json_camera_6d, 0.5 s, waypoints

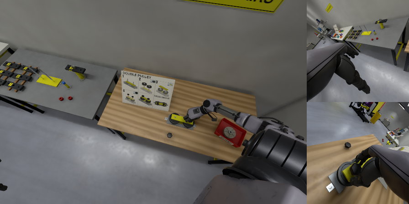R 283 132 954, 0 43 90, -99 14 -6, 50, tips 15 14 124, 23 79 125, 5 80 126, -11 40 66, -27 38 59. L -605 287 495, 0 44 90, 69 65 -32, 96, tips 15 12 123, 26 -105 124, 5 -106 125, -16 -106 122, -40 -102 103. Base. Camera 1883, 0 -44 -90
{"right": {"position": [0.283, 0.132, 0.954], "rotation": [0.152, 0.892, -0.426, -0.988, 0.139, -0.062], "gripper": 0.050, "thumb": [0.015, 0.014, 0.124], "index": [0.023, 0.079, 0.125], "middle": [0.005, 0.080, 0.126], "ring": [-0.011, 0.040, 0.066], "little": [-0.027, 0.038, 0.059]}, "left": {"position": [-0.605, 0.287, 0.495], "rotation": [0.727, -0.616, 0.305, 0.687, 0.652, -0.321], "gripper": 0.096, "thumb": [0.015, 0.012, 0.123], "index": [0.026, -0.105, 0.124], "middle": [0.005, -0.106, 0.125], "ring": [-0.016, -0.106, 0.122], "little": [-0.040, -0.102, 0.103]}, "base": [0.000, 0.000, 0.000]}

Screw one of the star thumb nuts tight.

{"right": {"position": [0.281, 0.131, 0.954], "rotation": [0.974, 0.204, -0.100, -0.227, 0.876, -0.426], "gripper": 0.051, "thumb": [0.015, 0.014, 0.124], "index": [0.023, 0.080, 0.125], "middle": [0.005, 0.079, 0.126], "ring": [-0.011, 0.040, 0.066], "little": [-0.027, 0.038, 0.059]}, "left": {"position": [-0.606, 0.287, 0.494], "rotation": [0.727, -0.616, 0.303, 0.687, 0.652, -0.321], "gripper": 0.096, "thumb": [0.015, 0.012, 0.123], "index": [0.026, -0.105, 0.124], "middle": [0.005, -0.106, 0.125], "ring": [-0.016, -0.106, 0.122], "little": [-0.040, -0.102, 0.103]}, "base": [0.000, 0.000, 0.000]}
